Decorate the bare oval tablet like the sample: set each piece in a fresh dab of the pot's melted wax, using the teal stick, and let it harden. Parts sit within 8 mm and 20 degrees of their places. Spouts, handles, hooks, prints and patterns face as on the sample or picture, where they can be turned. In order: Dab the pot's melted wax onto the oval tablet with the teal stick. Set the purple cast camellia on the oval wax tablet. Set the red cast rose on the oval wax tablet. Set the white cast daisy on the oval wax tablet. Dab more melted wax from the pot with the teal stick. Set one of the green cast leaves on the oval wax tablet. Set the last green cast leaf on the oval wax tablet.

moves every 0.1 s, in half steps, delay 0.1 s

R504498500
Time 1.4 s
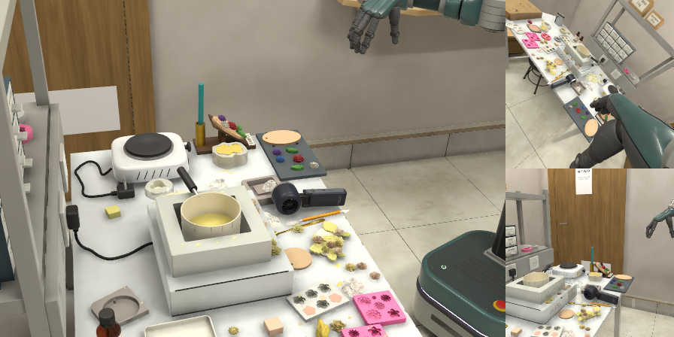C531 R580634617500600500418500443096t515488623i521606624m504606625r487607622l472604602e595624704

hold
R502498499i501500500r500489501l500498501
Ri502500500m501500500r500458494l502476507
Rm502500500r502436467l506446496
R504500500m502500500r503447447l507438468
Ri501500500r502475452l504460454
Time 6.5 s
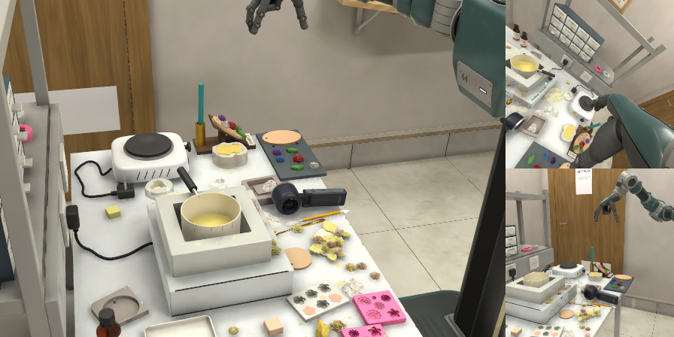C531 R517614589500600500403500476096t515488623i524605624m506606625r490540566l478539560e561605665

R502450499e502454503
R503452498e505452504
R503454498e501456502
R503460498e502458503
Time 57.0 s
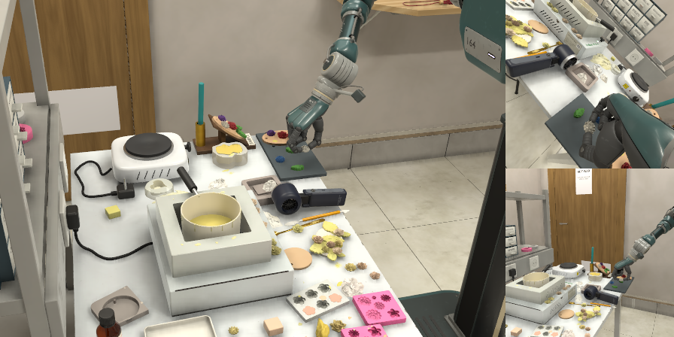C531 R536699599500600500412500453009t517529607i518563608m506544567r490541559l478541554e583610678

R453504563500558500500
R455504562502558499500
R457504559502556499500
R462504551503550501500
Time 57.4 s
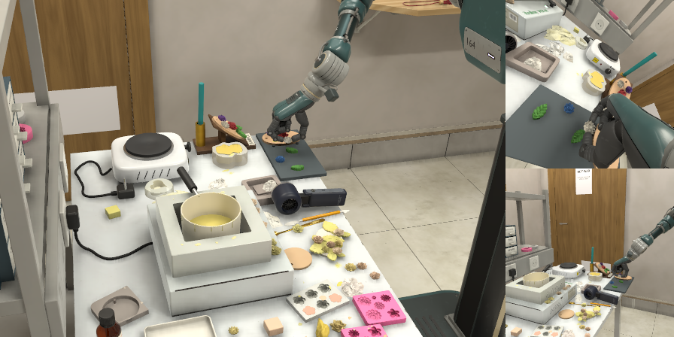C531 R526700613500600499400500494009t517529607i518563608m506544567r490541559l478541554e583610678

R471502542501538502500
R480500530500526500500
R490500515500514500500
hold
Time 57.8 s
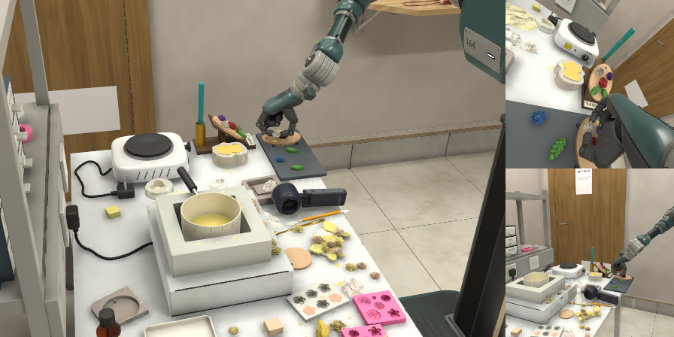C531 R520701621500600499402500519009t517529607i518563608m506544567r490541559l478541554e583611678

hold
R503498498503500501500
hold
hold
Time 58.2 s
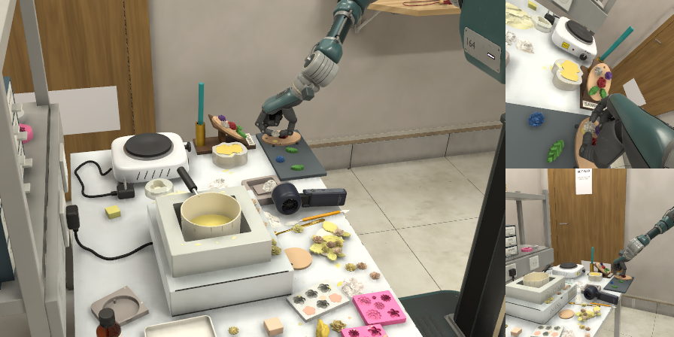C531 R520701621500600500402500520009t517529607i518563608m506544567r490541559l478541554e582611678

R503508501
R504516503
R504518503
R503516501
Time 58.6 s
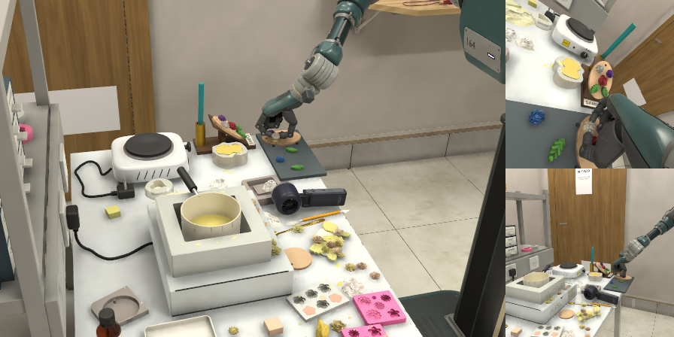C531 R520703621500600500402500520009t517529607i518563608m506544567r490541559l478541554e582612677

R504516500
R503514498
R502508499
hold
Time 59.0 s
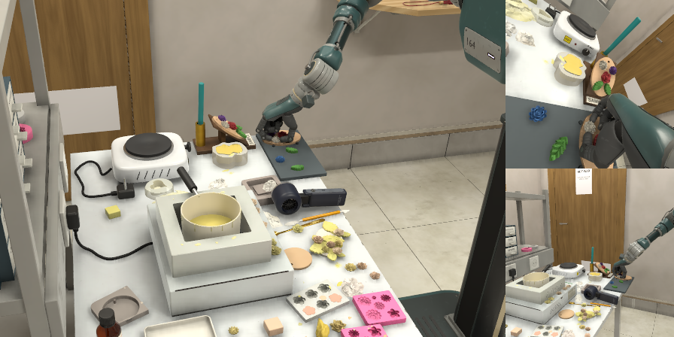C531 R521706622500600500402500520009t517529607i518563608m506544567r490541559l478541554e582614677

hold
R502502499t500501499i500498500
R502500499t500500501i500500501
Rt500499500i500501500
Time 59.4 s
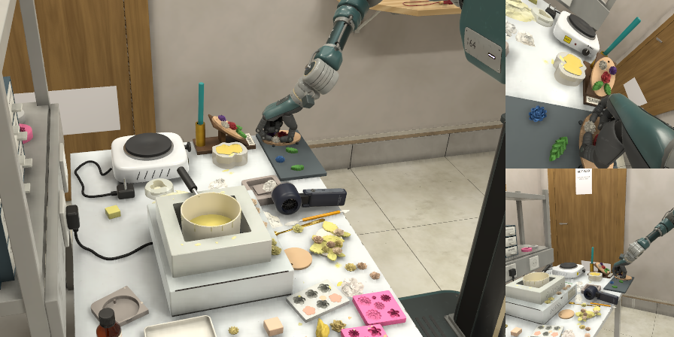C531 R521706622500600500402500520009t517529607i518563608m506544567r490541559l478541554e582614676

R502498499t500498500i500502500
Rt500497500i500503499
R502496499t500496501i500503500
R502486499t499496500i499504500
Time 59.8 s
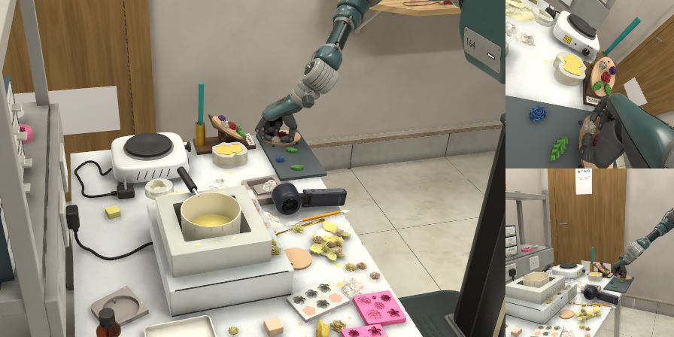C531 R521706622500600500402500520013t517527607i518565607m506544567r490541559l478541554e582614677

R502474499
R499460498t500500499m500500504r500499503l500500502
R499450498m500500505r501498503l500500503
R495448498m500500506r501498504
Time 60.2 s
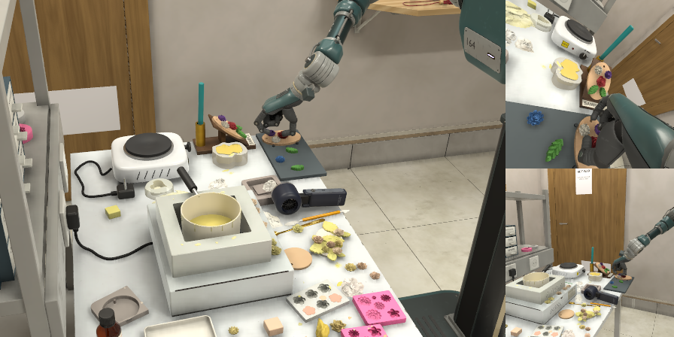C531 R520700622500600500402500520017t517524607i517569608m506544569r490541560l478541555e583611678

R492450498r500499503
R492460498l500500502
R495472498m500500501r500501503l501499503
R497486499m500500501r500500502l500500501
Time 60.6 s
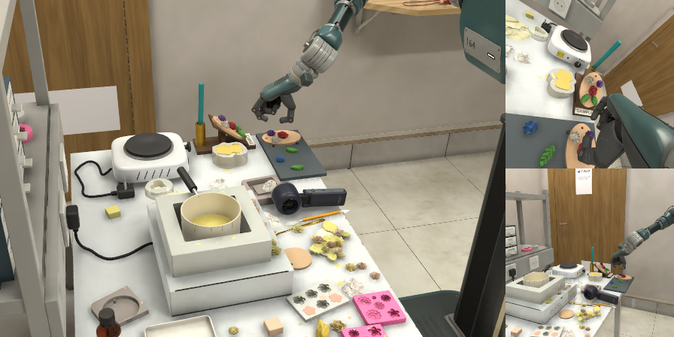C531 R518691621500600500402500520017t517524606i517569608m506544573r490539564l478540557e584607679

R501494497r500501502l501499501
hold
hold
hold
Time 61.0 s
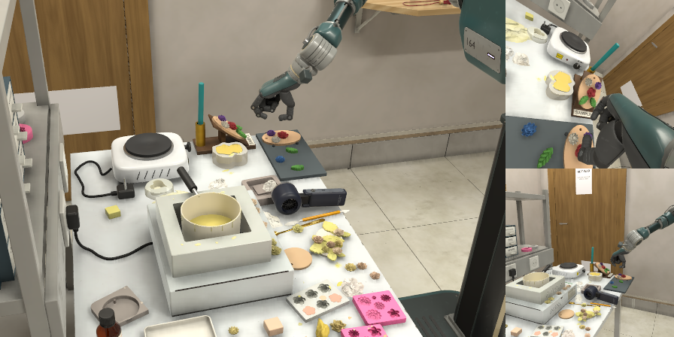C531 R518689621500600500402500520017t517524606i517569608m506544574r490540566l479539559e584607680

Rt500498504i500504506m500500504
Rt501489513i500515515m499505523
Rt502476517i504528517m498528544
Rt501469513i506530510m497552545
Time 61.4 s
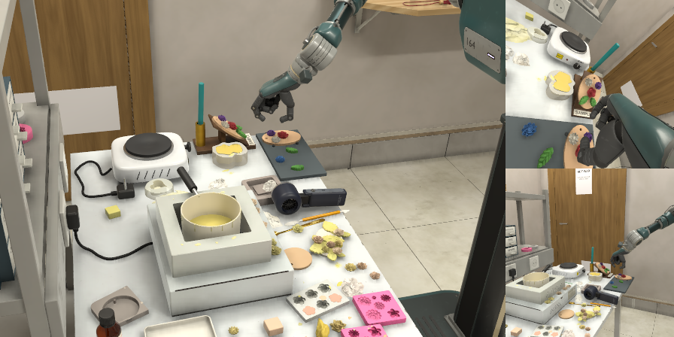C531 R518690621500600500402500520028t518519615i517579619m507544588r490540566l479539559e584607680

Rt500474505i505518503m498551529
Rt497485500i504506500m503538509
Rt497494498i502503499m503519500
hold
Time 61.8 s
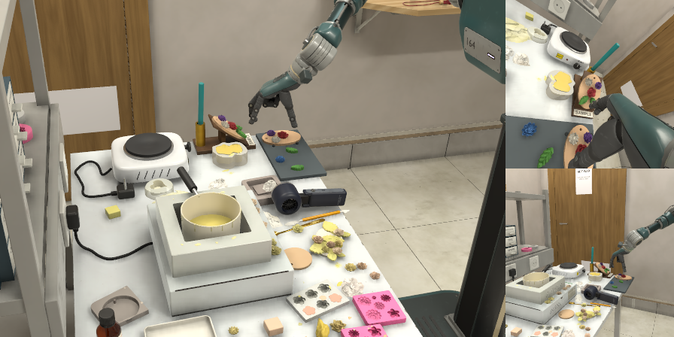C531 R518690621500600500402500520096t517489623i523603625m505600626r490540566l479539559e584607680

R500498500t499504501i500498500m501498499
R495492498500498500500t499510502i500493500m500489500
R490482499498494501500t499515501i500491499m500488500e499482503
R485472497500492500500t500513500i501493499m500488500e499482503
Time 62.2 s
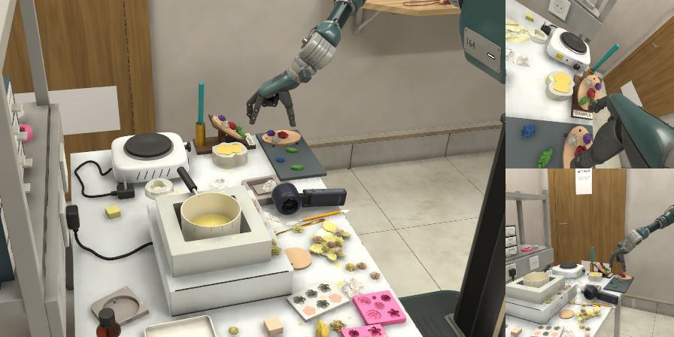C531 R517689621500600500402500519088t515494625i523597627m506598625r490540566l479539559e584607680

R477462497500490500500t500510500i501492499m500488500
R470456496500486500500t500510500i500489500m500488500
R462446498501482502500t500513500i500488500m500488500
R457438497501480502500t500512500i500488500m500488500
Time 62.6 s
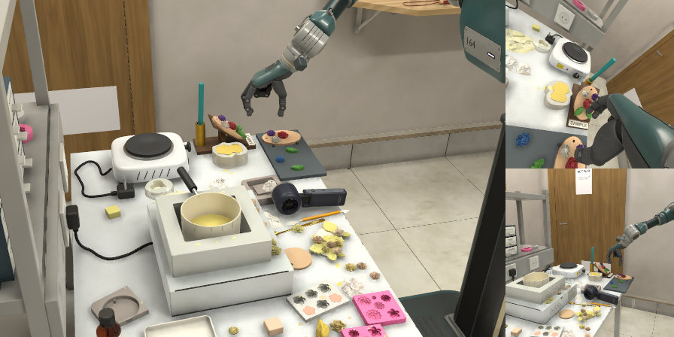C531 R512681621500600500400500510060t515509625i524585625m506584625r490540566l479539559e584603680

R456434495500478500500t500510500i500488500m500488500
R453432494500478500500t500509500i500489500m500490500
R451434495500478500500t500508500i500495500m500495500
R446438494498478501500t500503500i500496500m500497500
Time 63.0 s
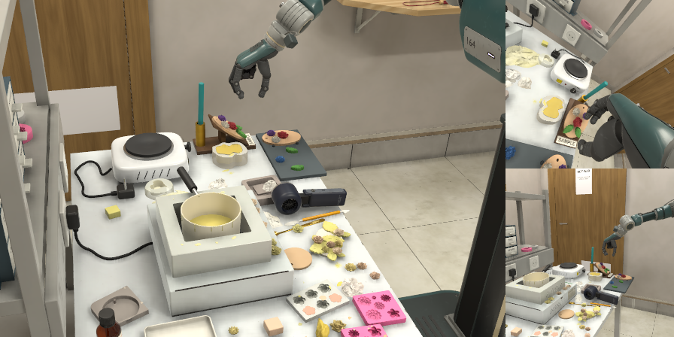C531 R502667621500600500400500495034t515521625i524571625m506570625r490540566l479539559e583600680

R440444495498478501500i500499500
R433454494501478502500t501504499i500495499m500496499r500500499
R430464494501476502500t500502500i500499500m500499500r499500500
R433476494501478502500t500501500m500501500r499500500
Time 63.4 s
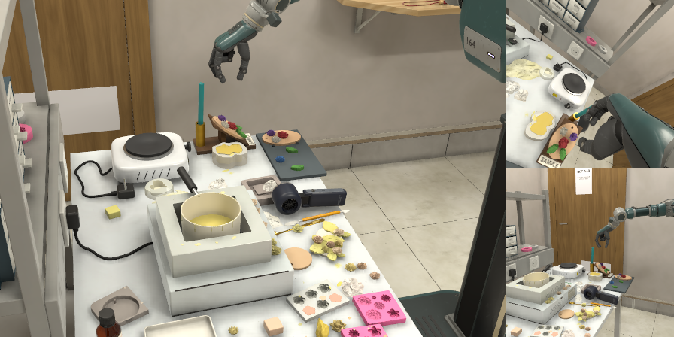C531 R488657620500600500402500478027t515525624i524567625m506567625r490540566l479539559e578600677

R440484495500482500500r500500501
R449490495500486500500m500501500r501500500e464502472
R459494496501488502500
R469496497501492502500
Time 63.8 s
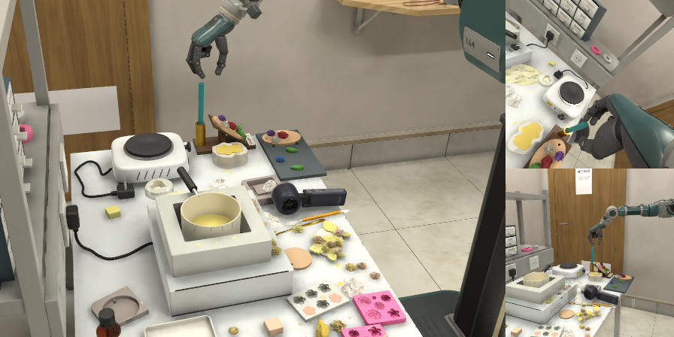C531 R476654619501600500406501466028t515525625i524568625m506568625r490540566l479539559e569602671

R478498498501496502500
R489498497
R499498498
hold
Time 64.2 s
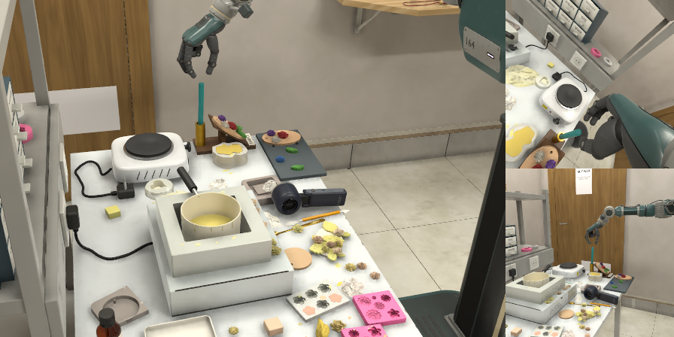C531 R471654619500600500407500464028t515525625i524568625m506568625r491540566l479539559e566602668

R503500498500498500500
hold
R503498498500500500500
R503498498
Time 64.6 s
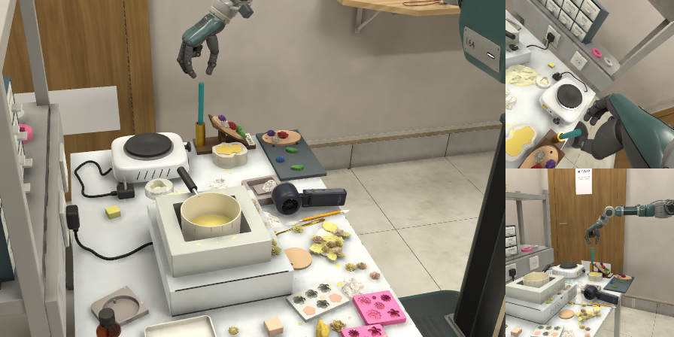C531 R471654619500600500407500463028t515525625i524568625m506568625r491540566l479539559e566602668

hold
R502500499
R503512496
R502526495
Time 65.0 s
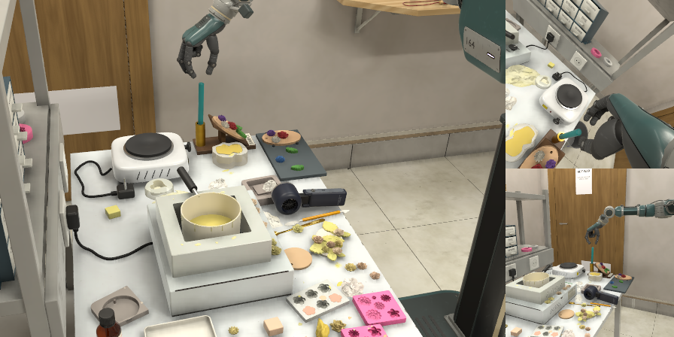C531 R471654619500600500407500463028t515525625i524568625m506568625r491540566l479539559e566602668

R503542496
R503548496
R503544498
R502532499
